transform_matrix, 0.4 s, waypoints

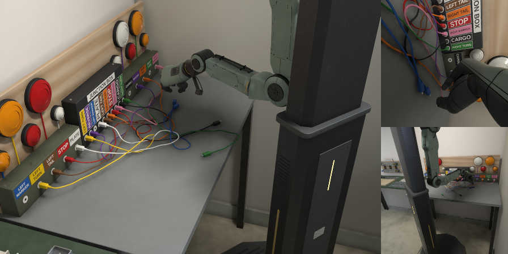R 558 75 69, 50 -40 -77, 63 78 1, 10, tips 20 35 148, 21 77 150, 8 53 90, -13 48 79. Base. Camera -790 863 880, 71 -45 -54, -54 -84 -1
matrix: -0.596 0.627 0.503 0.558 0.483 0.779 -0.399 0.075 -0.641 0.005 -0.767 0.069; gripper: 0.010; thumb: 0.020 0.035 0.148; index: 0.021 0.077 0.150; middle: 0.008 0.053 0.090; ring: -0.013 0.048 0.079
base: 0.000 0.000 0.000

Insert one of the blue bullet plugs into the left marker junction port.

matrix: -0.577 0.660 0.481 0.563 0.503 0.751 -0.428 0.080 -0.643 -0.005 -0.766 0.019; gripper: 0.011; thumb: 0.020 0.035 0.149; index: 0.020 0.077 0.150; ring: -0.013 0.049 0.079
